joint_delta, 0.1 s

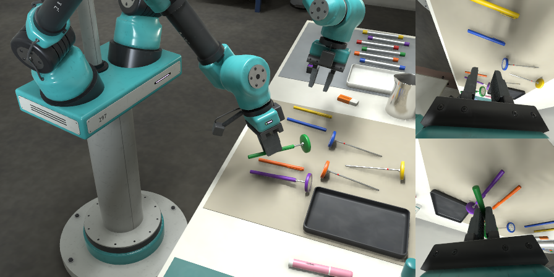R joints -8 41 113 -72 18 21, 687 -144 92, 37 9 -92, -74 62 -24, 8. L joints -13 47 82 -3 56 -63, 693 108 143, -6 -28 -96, 98 18 -12, 28. Camera 1031 -945 750, -44 67 -59, 84 55 1

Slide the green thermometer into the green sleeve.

R517497469703504308492 L499490531475468575500
